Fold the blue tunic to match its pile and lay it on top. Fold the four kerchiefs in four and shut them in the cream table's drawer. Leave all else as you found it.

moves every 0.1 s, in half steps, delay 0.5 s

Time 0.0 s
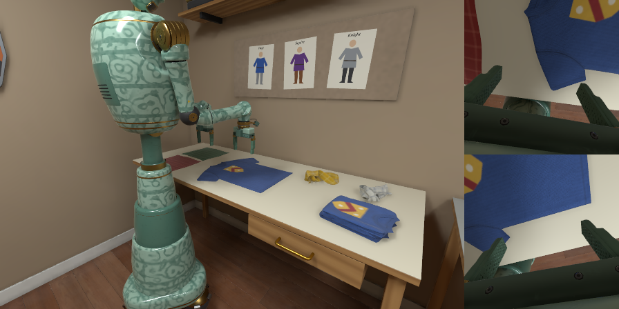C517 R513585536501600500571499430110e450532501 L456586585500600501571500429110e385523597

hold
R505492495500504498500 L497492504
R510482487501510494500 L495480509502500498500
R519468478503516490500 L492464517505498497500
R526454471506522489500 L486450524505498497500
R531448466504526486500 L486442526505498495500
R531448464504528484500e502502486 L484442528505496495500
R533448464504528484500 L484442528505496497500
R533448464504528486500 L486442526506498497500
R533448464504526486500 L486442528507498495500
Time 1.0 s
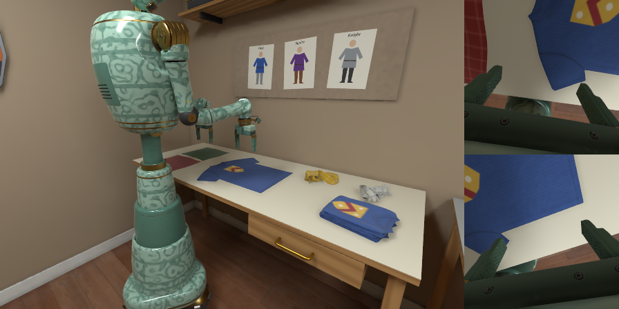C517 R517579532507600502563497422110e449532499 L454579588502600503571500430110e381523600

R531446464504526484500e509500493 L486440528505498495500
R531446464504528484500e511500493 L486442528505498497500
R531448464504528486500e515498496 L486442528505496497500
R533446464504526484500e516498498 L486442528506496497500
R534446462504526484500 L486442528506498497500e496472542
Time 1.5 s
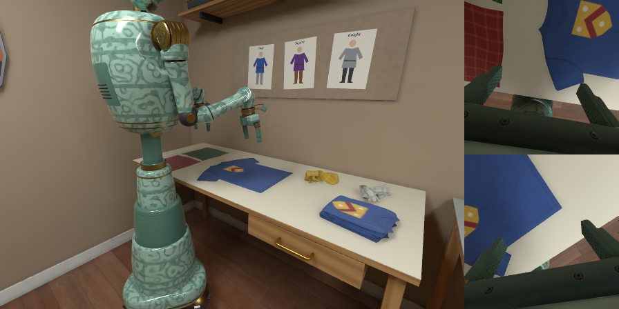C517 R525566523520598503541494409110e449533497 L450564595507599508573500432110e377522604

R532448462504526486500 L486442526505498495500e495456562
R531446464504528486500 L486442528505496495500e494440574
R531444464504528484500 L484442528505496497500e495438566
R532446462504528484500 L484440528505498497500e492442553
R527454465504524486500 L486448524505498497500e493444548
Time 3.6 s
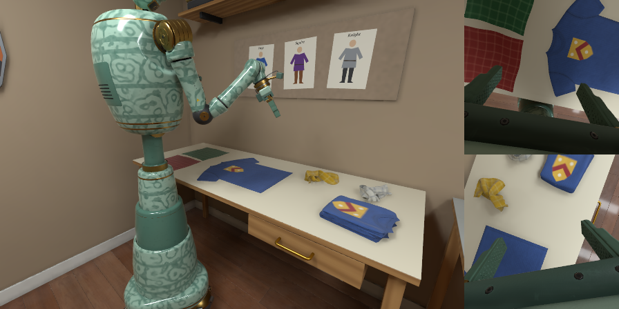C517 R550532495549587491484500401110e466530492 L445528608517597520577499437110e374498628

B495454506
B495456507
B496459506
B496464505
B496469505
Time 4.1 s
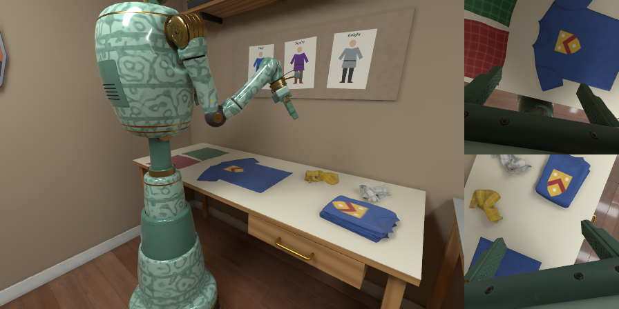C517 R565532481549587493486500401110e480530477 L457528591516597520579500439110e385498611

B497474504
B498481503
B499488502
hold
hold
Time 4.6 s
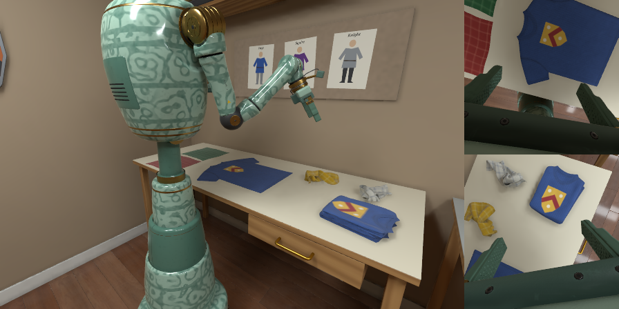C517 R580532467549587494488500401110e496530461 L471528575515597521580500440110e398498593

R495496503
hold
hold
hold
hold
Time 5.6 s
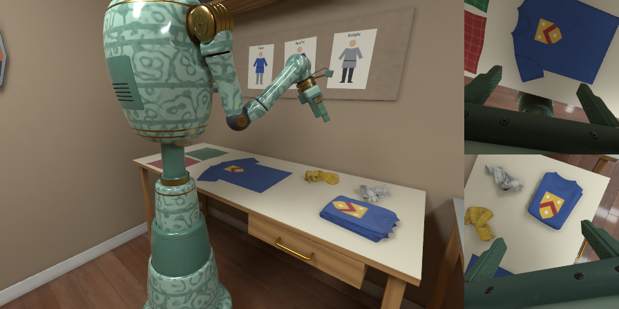C517 R585532463550587494489500401110e503530455 L475528570515597521581500441110e403498586

R500534500e500536500 L500532502e499496522
R498542500e498542500 L500542500e499508518
R500550500e494544501 L500550500e498516514
R500548498e496542501 L500548500e498520512
R498542498e500542500 L498542500e501522510
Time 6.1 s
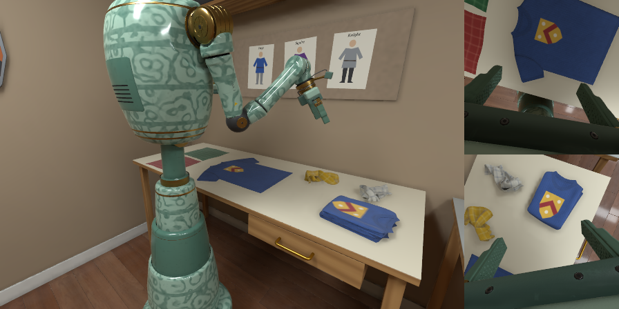C517 R585535464550587494489500401110e502533455 L474531570515597521581500441110e403496589

R500542500e500542500 L498540500e501526508
R500540500e502542500 L500538500e503526508
R500538500e502542500 L500538500e503526508
R500540500e502542500 L500542500e503528508
R500542500e500542502 L500542500e503528506
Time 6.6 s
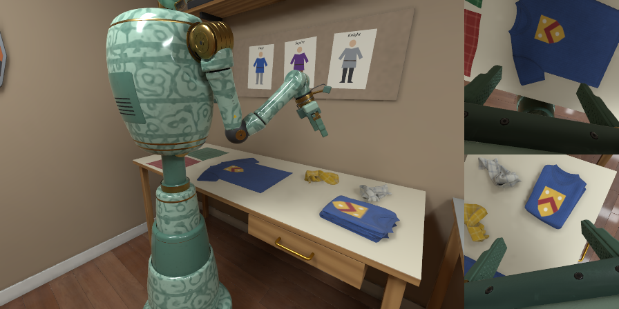C517 R585548464550587494489500401110e502545455 L474544570515597521581500441110e403500593

R498540498e502542500 L500538498e503528506
R498540498e502542500 L500538498e503528506
R500542500e502542500 L500542500e503530506
R500540500e504542501 L498540500e503530508
R500540500e502544500 L498540500e503530508
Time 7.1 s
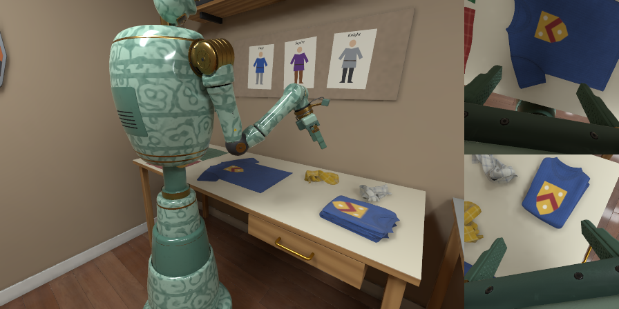C517 R585560464550587494489500401110e502557456 L474556570515597521581500441110e404508595

R500540500e502542500 L500540498e505530509
R498540500e502542500 L500540500e505528507
R500538500e502542500 L500540500e505528509
R500540500e502542500 L500540500e505528509
R500538500e502542500 L500538500e507526509
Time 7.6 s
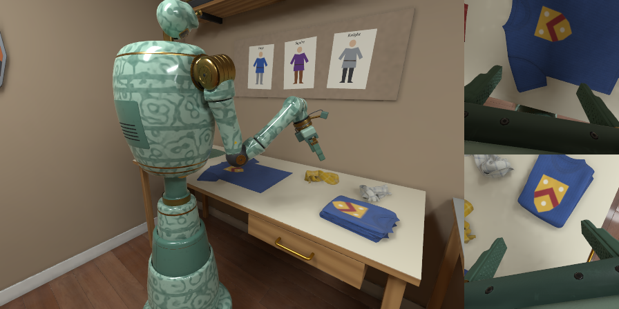C517 R585571464550587494489500401110e502569456 L474567570515597521581500441110e405516597

R498536498e504542501 L500534498e507522509
R500530498e510542499 L498530498e509518511
R500520500e512532498 L500518500e507508511
Re506516497 L500508500e505496507
Le502492502
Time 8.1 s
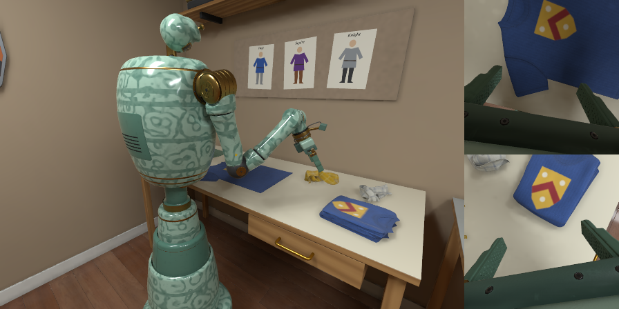C517 R585582464550587494489500401110e502580456 L475578570515597521581500441110e406524600

hold
hold
hold
hold
hold
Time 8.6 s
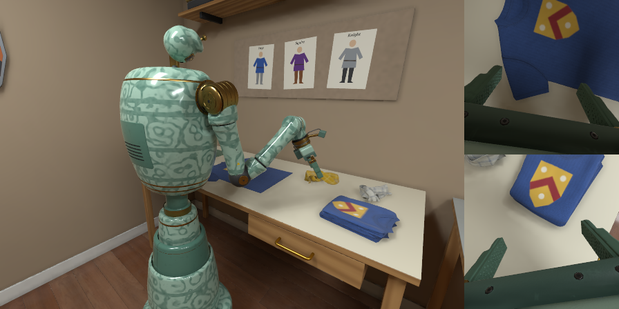C517 R585587464550587494489500401110e504587455 L475583570515597521581500441110e408526602

R500498498496496499500
R505494497488490496500
R509490493481486493500
R509486491473480492500e501502494
R511482491463474491500e501502494
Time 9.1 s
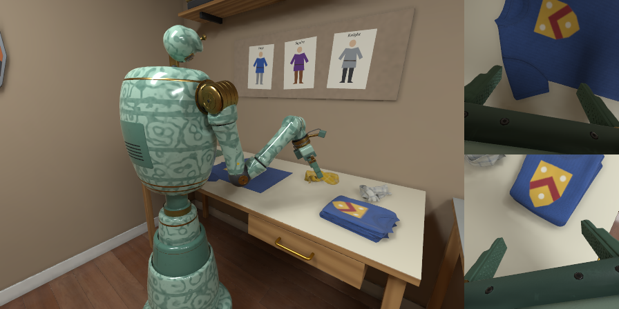C517 R585587464550587494489500401110e504587455 L474583570515597520581500441110e408525602

R515474494455468488500e502500486
R517468494447462487500e503500480
R519462497439458487500e503500478
R518454501431456486500e505500477
R517444508419452485500e506500473
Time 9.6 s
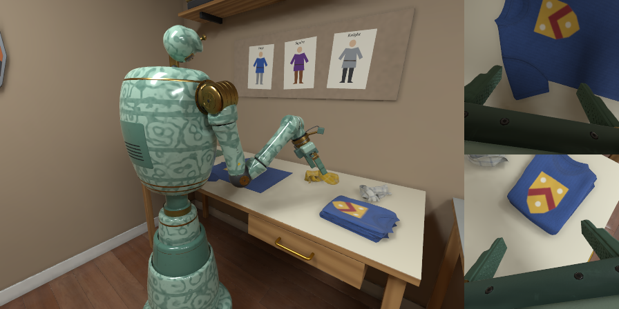C517 R587584462555582486502482402110e505587454 L474583570515597520581500441110e408525602

R516434514407452485500e504498468
R516422514392456481500e507496463
R517408510378464477500e508496457
R517400508371478470500e508496455
R512394518368490463500e511492453
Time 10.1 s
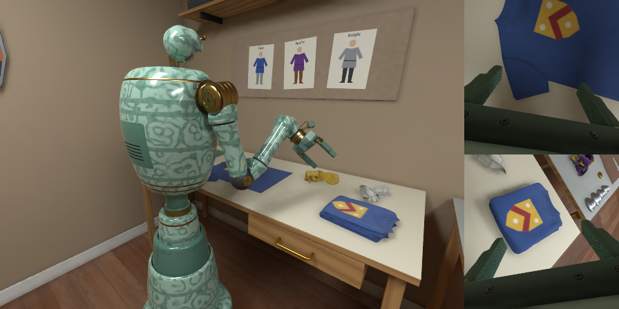C517 R592572462575557467532424443110e506587447 L474583570515597520581500441110e408526602

R501398536366498459500e511490451
R489410563365502457500e513488451
R476436596361504454500e513486451
R464472626355506451500e513484451
R455514645355506451500e514482456
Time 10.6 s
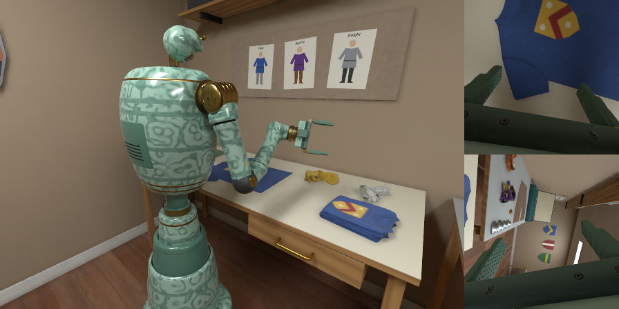C517 R596550466591498459518412544110e508586439 L474583570515597520581500441110e408525602

R451552649361504454500e513482462
R450576640373500456500e512486469
R450586624390496460500e511490481
R450586608402494464500e507494491
R451588592408492467500e506496497
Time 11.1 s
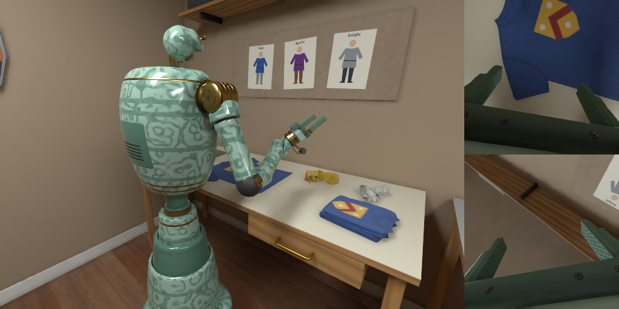C517 R589534495571431518508533594110e512582425 L474583570515597520581500441110e408525602

R455594574412492467500
R460598557414490466500
R459602547416488464500
R451592546424482469500
R422562568435468485500
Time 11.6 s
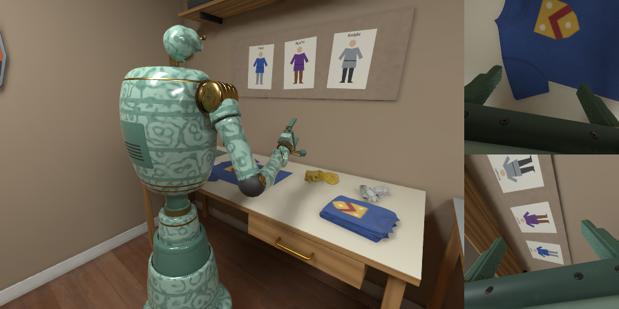C517 R576555526549457576531590530110e513581421 L475583570515597521581500441110e408525602

R384522593455454504500
R360498591467450518500e584468562
R357496567467452522500e589456559
R368508534463456519500e585446554
R388520504458462512500e578440547
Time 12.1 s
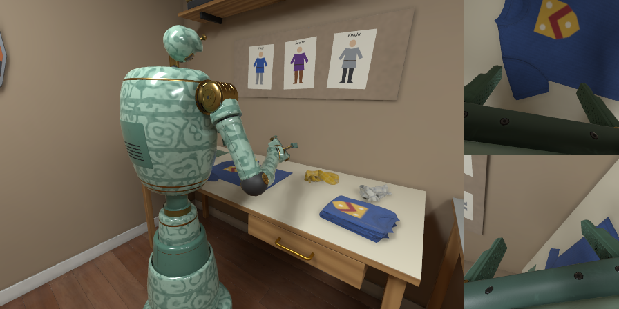C517 R563580542533511594559575470110e515580423 L474583570515597521581500441110e408525602

R412532480454468508500e571438540
R433538460451474503500e564436535
R455542445450478497500e558434530
R477542434450484493500e551434523
R494540426451490491500e542436518
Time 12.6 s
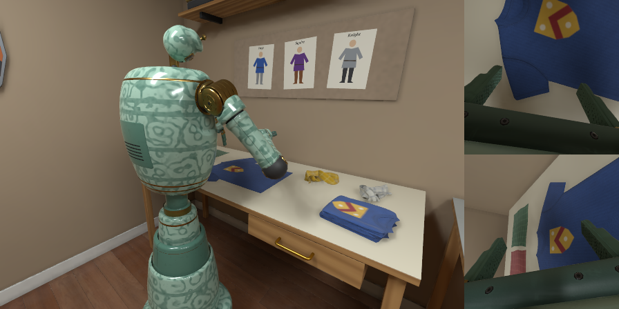C517 R525584559487549586563571469110e539569441 L474583570515597521581500441110e408525602

R509536422453496489500e537438513
R521530422457498488500e531442512
R527524423459500488500e527446506
R531518426463504489500e522450505
R534512430465506487500e518454503
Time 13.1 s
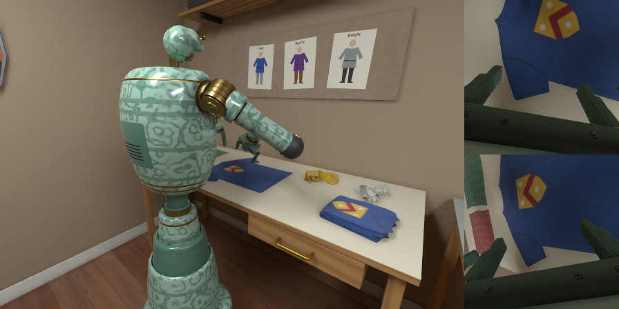C517 R515596544478582553573550453110e553552448 L475583570515597521581500441110e408525602

R533508438469506488500e514462504
R528504445475504490500e512466502
R525500453479504491500e510470499
R522498461483506494500e506476499
R516498470487504494500e504482499
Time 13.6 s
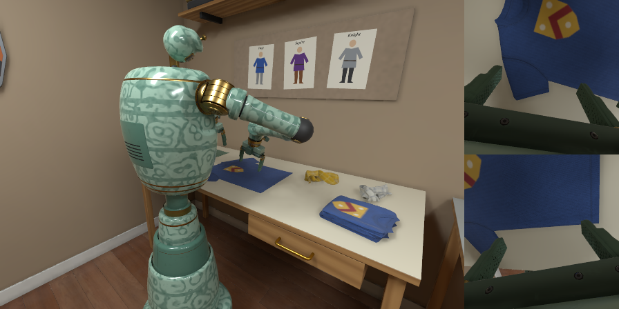C517 R523603524490597520577520439110e560538449 L475583570515597520581500441110e408525602

R511498479491502495500e504488501
R506498489494502497500e502494502
Re502496500
R500500498
hold
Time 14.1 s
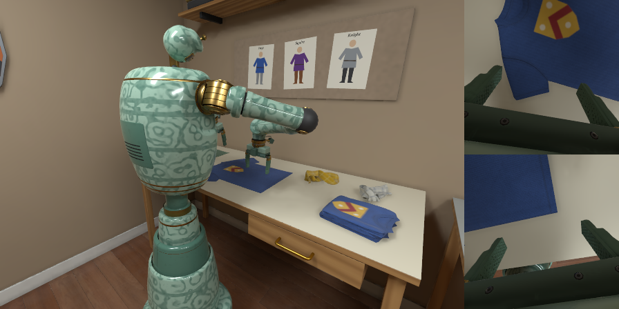C517 R529603511499600503575502434110e562531448 L474583570515597521581500441110e408525602

hold
R500500500500500500497 L494506497500506500497
R500504500500500500490 L489512494500512502490
R500508502 L483520492497520504500
R500510502500500500493 L479524489497526506493
R500510502 L477526489497530508500
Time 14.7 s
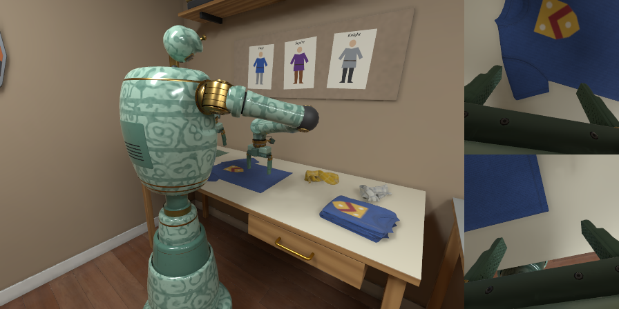C517 R530603510500600500575500433110e562530448 L474583570515597520581500441110e408525602

R500510502500500500493 L478528487497530508493
R500510500 L478526487497528506500
R500510500500500500493 L477526489497528506493
R502510502 L477528489497528506500
R502510502500500500494 L479526489499528506494
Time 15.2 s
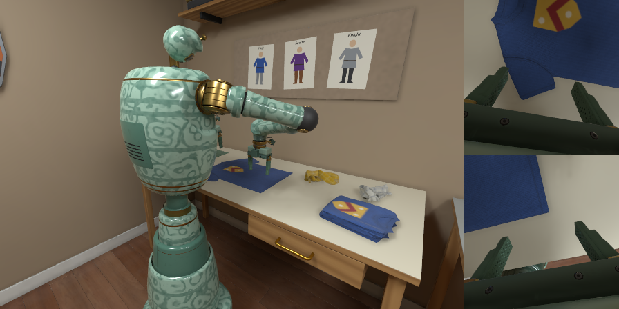C517 R531605510500600500575500433093e562531448 L471587568515597517572501430093e404529601

R500510502 L478526487499528508500
R500510500500500500493 L475528488497530508493
R500510500 L475528488497530506500
R500510502500500500493 L477526489497528506493
R500510502 L477526489497528506500
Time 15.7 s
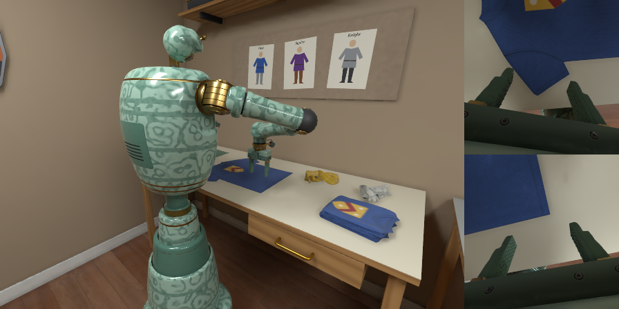C517 R531608511500600500575500433073e562533449 L465595565513599510547503412073e398534600

R502510500502500500493 L477526489497528508493
R502510500 L477526489497528508500
R500510502500500500493 L477526489497528506493
R500510502 L477526489497528506500
R500510502500500500497 L477526489499528506497
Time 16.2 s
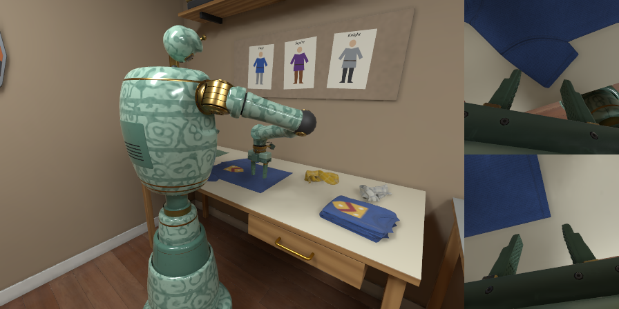C517 R531611511500600500575500433059e561535450 L459603562508600505521503402059e394538599

R502508500 L481520491499522506500
R502506500 L487514492497516504500
hold
R498500500 L498502500500502500500
hold
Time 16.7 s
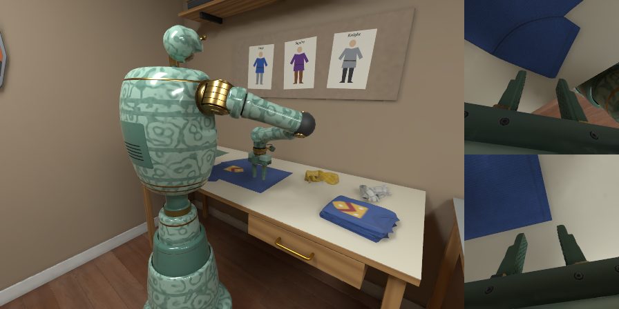C517 R531614512500600500575500433045e561536450 L453610559503600501496501400045e392541598

hold
R498510500 L498510500
R496520501 L498524502
R494532503 L495538503500502500500
R493540505500498500500 L495546505
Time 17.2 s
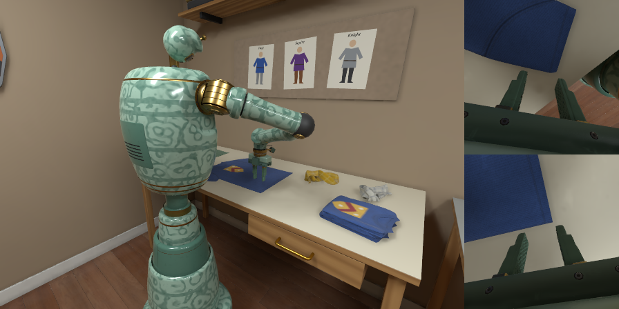C517 R531616512500600500575500433042e560537450 L450613558500600500483500401042e391542597

R493544505 L495552503
R493542505 L495550503502502500500
R494534503 L497540504
R496524501 L497528504
R496512501 L498514502
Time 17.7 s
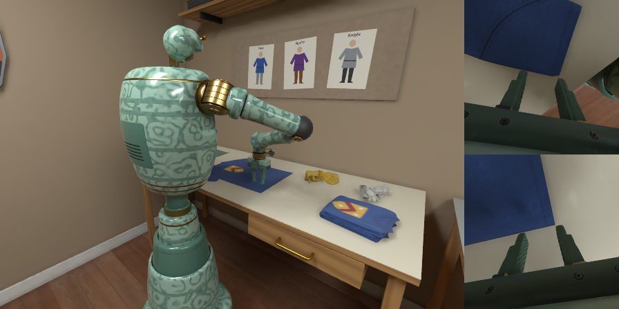C517 R531621513500600500575500434042e559539451 L449620558500600500482500402042e391545596

hold
hold
hold
hold
R500500498
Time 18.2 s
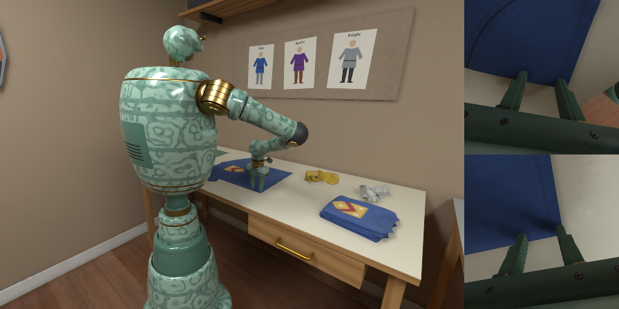C517 R529631514499600500575500434042e556545454 L449631559500600500482500402042e390551593

R500502498 L500502500
R500504500
R500504500 L500504498
R500504500 L500504498
R500506500 L500504500
R500506500 L500504500
R498504500 L500506500
R498506500 L500506500
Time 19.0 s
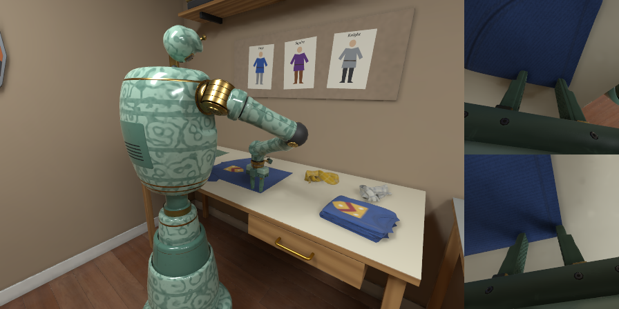C517 R529631514500600500575500434042e556546454 L449631559500600500482500402042e390551593

L498506500
R500504498500500500494 L498506500500500500494
L500504500
hold
hold
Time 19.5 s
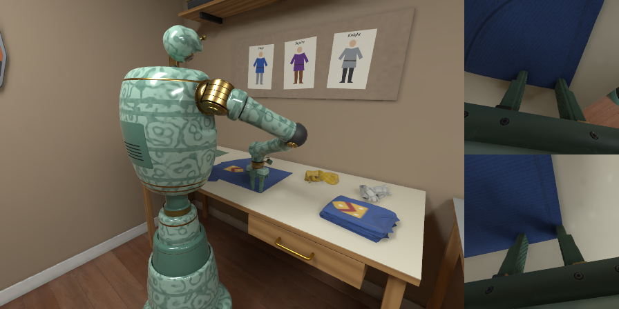C517 R529632514500600500575500434042e556546454 L449632559500600500482500402042e390551593

R500506500500500500495 L498504500500500502495
hold
R498504498500500502494 L498504500500500500494
hold
R498504498500500500495 L498504500500500500495
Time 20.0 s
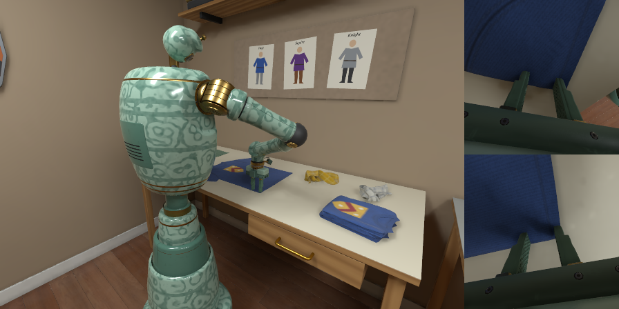C517 R529632514500600500575500434036e556546454 L449632559500600500481500402036e390551593

hold
R498506500500500502494 L498506500500500502494
L498504500
R500504498500500500495 L498504500500500500495
hold
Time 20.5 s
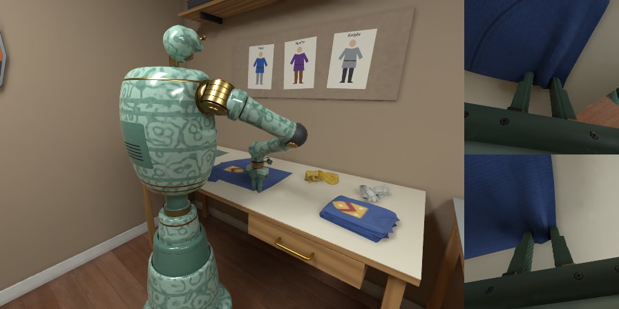C517 R529632514500600500575500434021e556546454 L449632559500600500481500402021e390551593

R498504498500500502497 L498506500500500500497
hold
R500506498 L498504500500500502495
hold
R500506498498500500500
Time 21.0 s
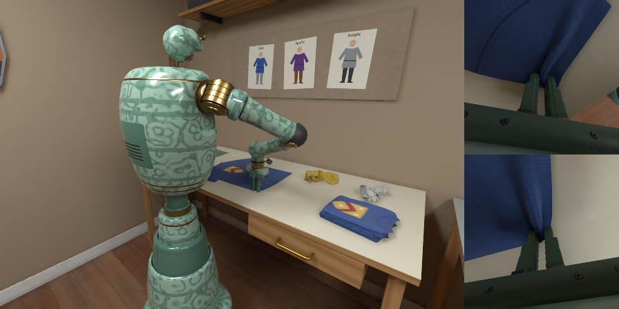C517 R529632514500600500575500434011e556546454 L449632559500600500481500402011e390551593

R500504498
hold
hold
R500506498
hold
